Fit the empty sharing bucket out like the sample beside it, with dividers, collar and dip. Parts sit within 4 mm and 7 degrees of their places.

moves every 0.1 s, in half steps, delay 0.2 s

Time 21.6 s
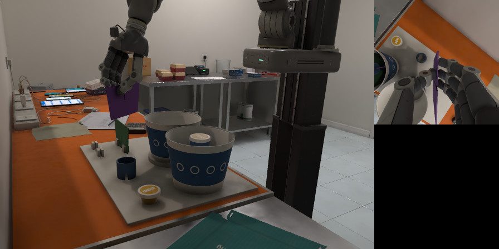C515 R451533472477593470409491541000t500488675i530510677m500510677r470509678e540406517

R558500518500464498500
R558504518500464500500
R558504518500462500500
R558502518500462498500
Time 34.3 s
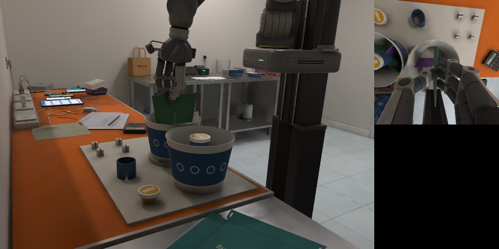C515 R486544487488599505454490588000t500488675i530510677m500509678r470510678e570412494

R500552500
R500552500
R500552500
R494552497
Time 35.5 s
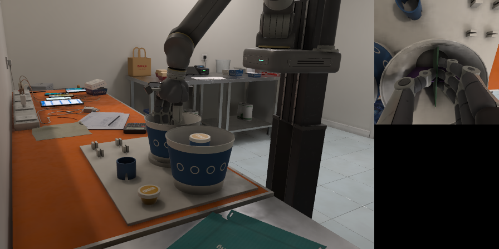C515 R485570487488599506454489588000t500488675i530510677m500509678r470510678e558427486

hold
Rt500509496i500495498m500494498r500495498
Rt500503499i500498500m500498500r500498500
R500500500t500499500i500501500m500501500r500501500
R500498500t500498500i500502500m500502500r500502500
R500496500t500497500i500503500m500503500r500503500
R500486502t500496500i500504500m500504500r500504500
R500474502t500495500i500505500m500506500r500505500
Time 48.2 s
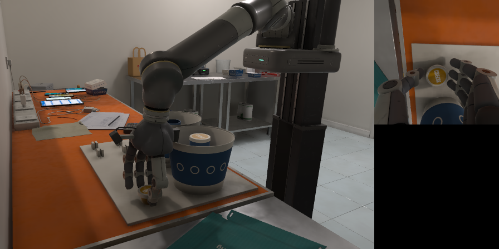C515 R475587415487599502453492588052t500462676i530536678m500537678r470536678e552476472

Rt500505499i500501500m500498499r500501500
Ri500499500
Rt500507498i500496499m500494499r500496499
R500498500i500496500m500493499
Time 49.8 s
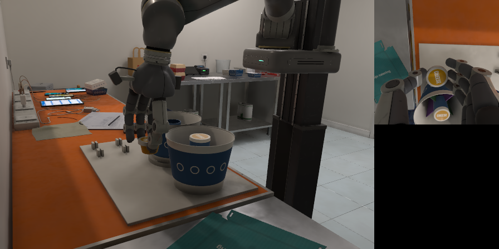C515 R476551420487599501453493588048t500465675i530529678m500537678r470532678e561448474

R515490597e534438517
R517498601
R517502601502498500500
R517502601
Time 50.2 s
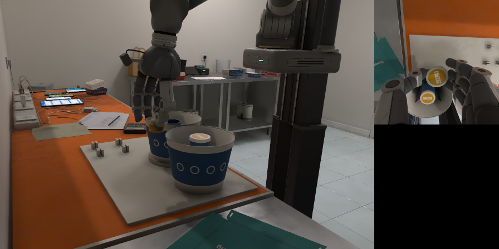C515 R479546439487599501453493588048t500465675i530529678m500537678r470532678e568433479

R517500601
R517500601
R517502599
R518502595
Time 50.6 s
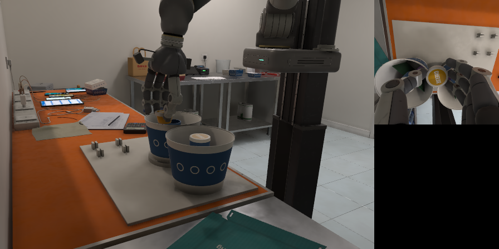C515 R483546461487599501452493588048t500465675i530529678m500537678r470532678e570421486

R515502585
R513500570
R507500551
R505500535e499492510
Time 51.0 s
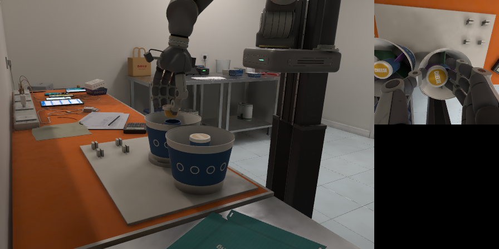C515 R486547481487599501452493588048t500465675i530529678m500537678r470532678e569413493

R504500519e502498502
Re502502498
hold
hold
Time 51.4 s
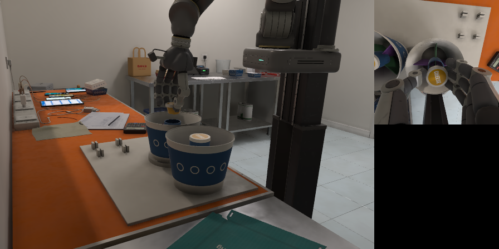C515 R487547487487599502453492588048t500465675i530529678m500537678r470532678e569411495

R496516497502500500500
R495532495504500501500
R495536495504500501500
R498534498
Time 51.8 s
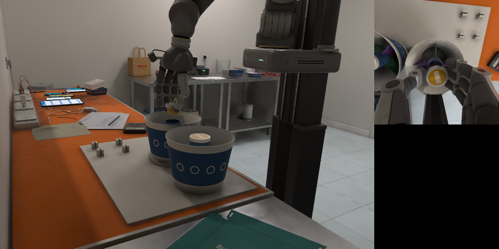C515 R487549487487599503453491588048t500465675i530529678m500537678r470532678e568414492

R500530502
R500524502
R500522500
R500522500
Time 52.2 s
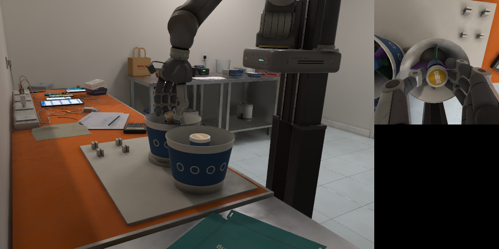C515 R486556487487599504453490587048t500465675i530529678m500537678r470532678e565418489

R500512500
hold
Rt500507499m500491498r500497499
hold
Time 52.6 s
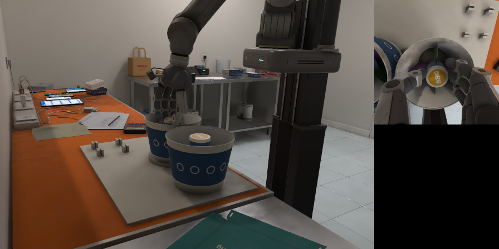C515 R486560487487599504453490587048t500465675i530529678m500537678r470532678e563420489

Rt500505500m500493499r500498500
Rt500502500m500498500r500499500
R500500500t500499500i500501500m500501500r500501500
R500498500t500498500i500503500m500502500r500502500
R500496500t500496500i500504500m500503500r500504500
R500488500t500495500i500505500m500504500r500505500
R500478500t500491500i500511500m500507500r500508500
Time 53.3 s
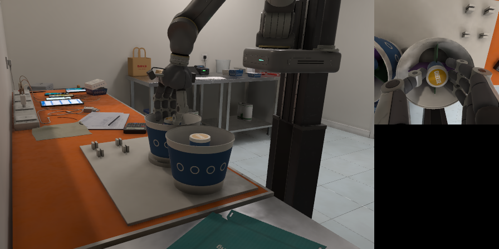C515 R486560486487599504453490587052t500464676i530531678m500539679r470534678e564419489

R500466502t500493500m500504499r500507500
R499452504i500507500m500501499
R503436504
R509424507
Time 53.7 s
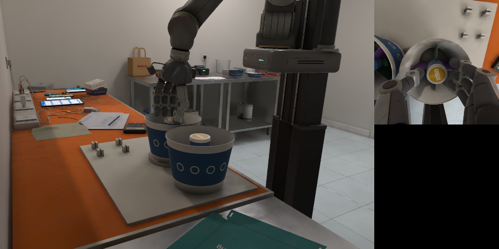C515 R486554487487599504453490587065t500456676i530541678m500544678r470542678e567415491

R520422515t500499500
R529428522502500500500
R533442525i500501500e548464535
R531456524e540470530
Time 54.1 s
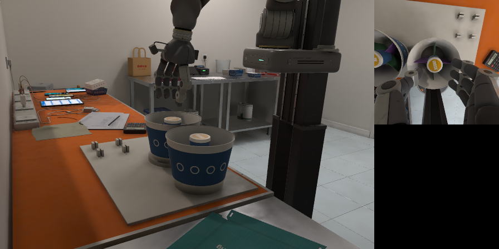C515 R490537489486599504453490587065t500455676i530543678m500543678r470543678e576405500

R524470519
R517480512
R509490507
hold
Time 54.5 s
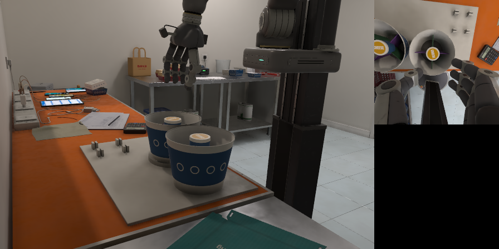C515 R496528494486599504453490587065t500455676i530543678m500543678r470543678e583399506

hold
hold
hold
hold
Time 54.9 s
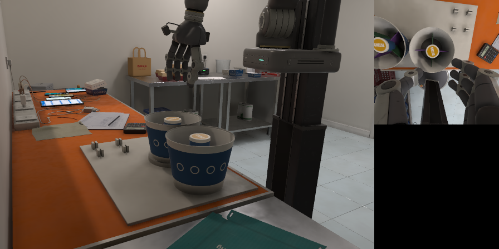C515 R497528494486599504453489587065t500455676i530543678m500543678r470543678e583399506

hold
hold
hold
hold
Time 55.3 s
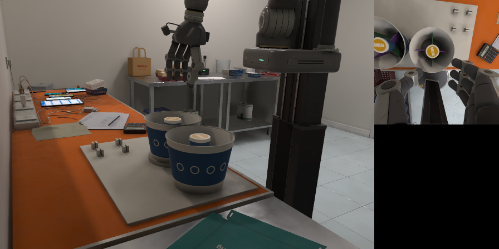C515 R497528494486599505453489587065t500455676i530543678m500543678r470543678e583399506

hold
hold
hold
hold
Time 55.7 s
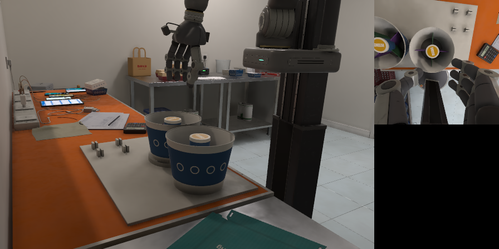C515 R497528494486599505453489587065t500455676i530543678m500543678r470543678e583399506

done
